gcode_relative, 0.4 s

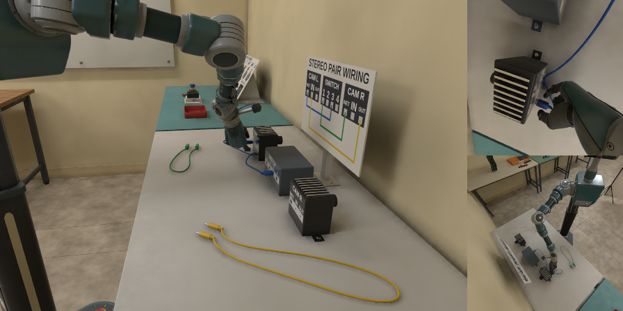R 685 -153 61, 88 33 -35, -26 -28 -92, 9, tips 19 42 123, 21 90 126, 5 40 64, -10 38 58, -21 38 54. Base. Camera -256 -863 463, 72 59 -37, 64 -77 0

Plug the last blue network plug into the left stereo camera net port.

G91 G1 X0.1 Y0.3 Z0.1 A0.0 B0.0 C0.0 S2.6
M100 (thumb) 0.3 1.3 -0.3
M100 (index) -0.2 -1.6 -0.9
